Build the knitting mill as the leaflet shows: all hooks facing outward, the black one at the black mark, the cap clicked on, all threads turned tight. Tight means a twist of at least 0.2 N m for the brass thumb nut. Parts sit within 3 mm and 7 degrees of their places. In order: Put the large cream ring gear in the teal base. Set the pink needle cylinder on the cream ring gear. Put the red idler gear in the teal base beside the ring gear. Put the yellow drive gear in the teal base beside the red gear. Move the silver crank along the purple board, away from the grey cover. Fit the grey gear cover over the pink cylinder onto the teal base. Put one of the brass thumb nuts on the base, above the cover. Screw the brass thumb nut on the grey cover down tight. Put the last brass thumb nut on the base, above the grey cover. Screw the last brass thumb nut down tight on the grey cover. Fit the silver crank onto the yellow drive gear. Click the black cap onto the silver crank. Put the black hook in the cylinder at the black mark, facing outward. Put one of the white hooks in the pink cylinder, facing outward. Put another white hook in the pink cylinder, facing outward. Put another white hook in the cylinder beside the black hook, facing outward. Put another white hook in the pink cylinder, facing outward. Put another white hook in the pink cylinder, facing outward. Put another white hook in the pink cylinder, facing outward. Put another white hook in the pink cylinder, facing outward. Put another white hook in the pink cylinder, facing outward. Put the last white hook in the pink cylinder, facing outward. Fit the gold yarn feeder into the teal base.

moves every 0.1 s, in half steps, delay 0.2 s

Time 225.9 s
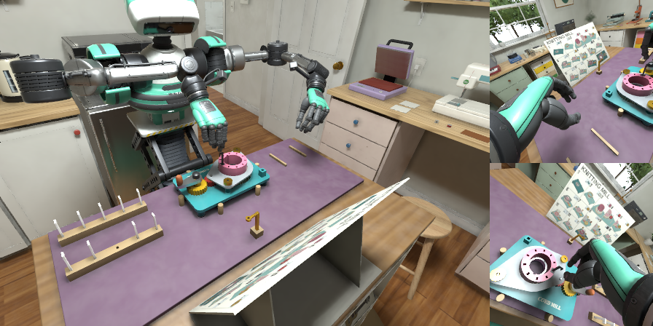C535 R487598406502600497566496425003t515533625i516560626m507543572r490540566l478541558e395553391 L558597443464588470478523595030t515476624i523431625m506430625r490460566l478461560e547565556

R420522455503426502500
R418522453503426502500l500499501
R419522452501426503500
R419522452501426503500
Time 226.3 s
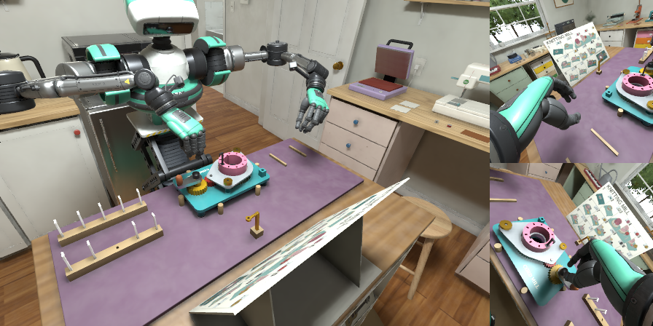C535 R471601398501600499594499465003t515533625i516560626m507543574r490540566l478540559e369560393 L557597443464588470478523595030t515476624i523431625m506430625r490460566l478461560e547565556

R419524452501426503500
R419526452501426503500l501500500
R422526454501428503500
R427524457502434504500
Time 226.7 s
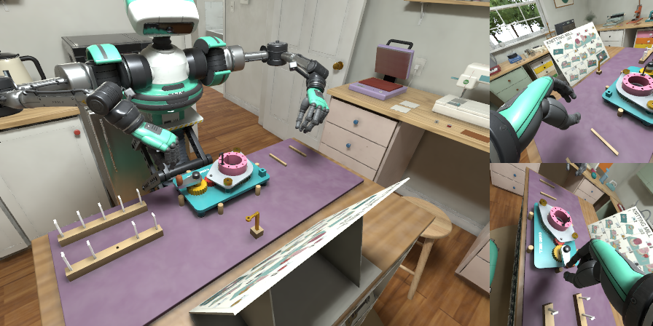C535 R454605389500600499599500515003t515533625i516560626m507543574r490540566l478539560e353566399 L557597443464588470478523595030t515476624i523431625m506430625r490460566l478461560e547565556

R440526464502444504500
R456528472501458503500
R472530481501472503500
R488526489
